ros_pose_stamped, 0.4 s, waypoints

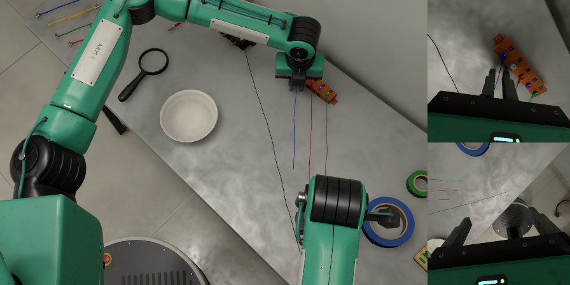R 573 79 226, 0 0 -100, 0 -100 0, 110. L 611 496 22, 1 0 -100, 98 -18 1, 14. Camera 455 -78 1062, -6 39 -92, 99 -8 -10
right_pose: {position: {x: 0.5727, y: 0.0787, z: 0.2260}, orientation: {x: 1.000, y: 0.000, z: -0.001, w: 0.001}}
right_gripper: {position: 0.1100}
left_pose: {position: {x: 0.6110, y: 0.4956, z: 0.0224}, orientation: {x: 0.769, y: 0.640, z: 0.001, w: 0.003}}
left_gripper: {position: 0.0137}

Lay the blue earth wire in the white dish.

right_pose: {position: {x: 0.5726, y: 0.0784, z: 0.2259}, orientation: {x: 1.000, y: 0.000, z: -0.001, w: 0.000}}
left_pose: {position: {x: 0.6110, y: 0.4958, z: 0.0227}, orientation: {x: 0.769, y: 0.640, z: 0.003, w: 0.004}}
left_gripper: {position: 0.0000}
